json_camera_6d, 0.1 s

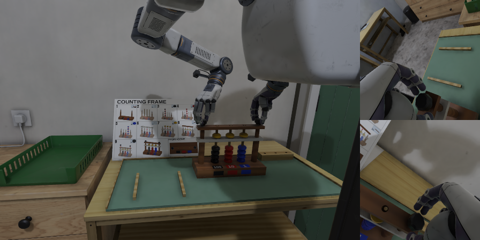R 315 -4 775, -1 97 25, -9 -25 96, 39, tips 15 20 124, 24 74 126, 7 74 126, -10 40 63, -22 40 55. L 88 -2 748, -2 97 25, 57 -19 80, 38, tips 15 -20 124, 23 -73 125, 6 -73 125, -10 -41 62, -22 -40 56. Base. Camera 411, 2 -97 -25
{"right": {"position": [0.315, -0.004, 0.775], "rotation": [-0.996, 0.010, -0.094, -0.093, -0.246, 0.965], "gripper": 0.039, "thumb": [0.015, 0.020, 0.124], "index": [0.024, 0.074, 0.126], "middle": [0.007, 0.074, 0.126], "ring": [-0.010, 0.040, 0.063], "little": [-0.022, 0.040, 0.055]}, "left": {"position": [0.088, -0.002, 0.748], "rotation": [-0.823, -0.154, 0.547, 0.568, -0.194, 0.800], "gripper": 0.038, "thumb": [0.015, -0.020, 0.124], "index": [0.023, -0.073, 0.125], "middle": [0.006, -0.073, 0.125], "ring": [-0.010, -0.041, 0.062], "little": [-0.022, -0.040, 0.056]}, "base": [0.000, 0.000, 0.000]}

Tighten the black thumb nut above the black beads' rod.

{"right": {"position": [0.315, -0.003, 0.776], "rotation": [-0.849, 0.121, -0.514, -0.528, -0.218, 0.821], "gripper": 0.039, "thumb": [0.015, 0.020, 0.124], "index": [0.023, 0.074, 0.126], "middle": [0.007, 0.074, 0.126], "ring": [-0.010, 0.040, 0.064], "little": [-0.022, 0.040, 0.057]}, "left": {"position": [0.089, -0.002, 0.747], "rotation": [-0.990, -0.051, 0.133, 0.141, -0.244, 0.959], "gripper": 0.038, "thumb": [0.015, -0.020, 0.124], "index": [0.023, -0.073, 0.125], "middle": [0.006, -0.074, 0.125], "ring": [-0.010, -0.041, 0.064], "little": [-0.021, -0.039, 0.059]}, "base": [0.000, 0.000, 0.000]}
